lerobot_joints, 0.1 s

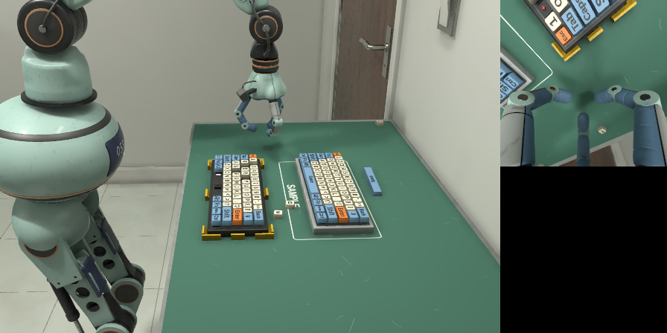R joints 3 33 113 0 30 -117, 452 -22 61, 0 0 -100, -40 92 0, 36, tips 0 -26 133, 22 13 132, -23 13 133. Torso joints 318. Base. Camera 380 -1203 540, 3 90 -43, 100 -3 0
{"j1.pos": 2.7, "j2.pos": 32.6, "j3.pos": 112.9, "j4.pos": 0.3, "j5.pos": 30.3, "j6.pos": -116.7, "grip.pos": 25, "thumb_x.pos": 0.0, "thumb_y.pos": -26.4, "thumb_z.pos": 133.0, "index_x.pos": 22.3, "index_y.pos": 12.8, "index_z.pos": 132.4, "middle_x.pos": -22.5, "middle_y.pos": 12.5, "middle_z.pos": 132.5, "t1.pos": 317.6, "forward.pos": 0.0, "left.pos": 0.0, "turn_left.pos": 0.0}

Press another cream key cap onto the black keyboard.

{"j1.pos": -4.2, "j2.pos": 34.1, "j3.pos": 110.0, "j4.pos": 0.2, "j5.pos": 31.7, "j6.pos": -129.6, "grip.pos": 25, "thumb_x.pos": 0.0, "thumb_y.pos": -26.3, "thumb_z.pos": 133.0, "index_x.pos": 22.3, "index_y.pos": 12.5, "index_z.pos": 132.7, "middle_x.pos": -22.8, "middle_y.pos": 12.5, "middle_z.pos": 132.7, "t1.pos": 317.6, "forward.pos": 0.0, "left.pos": -0.2, "turn_left.pos": 0.0}
